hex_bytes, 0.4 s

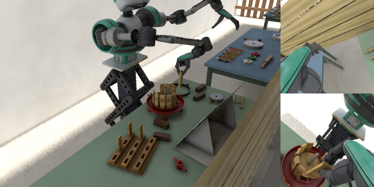R 220 645 1292, -13 99 -4, -88 -9 47, 5, tips 14 35 124, 22 56 126, 5 55 125, -10 43 56, -22 42 51. L 558 502 1643, -1 100 0, -95 -1 31, 96, tips 15 32 111, 21 -125 111, 4 -125 113, -12 -126 108, -30 -122 88. Base. Camera 1695, -2 52 86, 100 3 0

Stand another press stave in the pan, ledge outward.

74B7B0B9F8A47E967DFFF800800800800800800800800800800800800800800800800800800800800800000800800800800800800800800800800800800800800800800800800
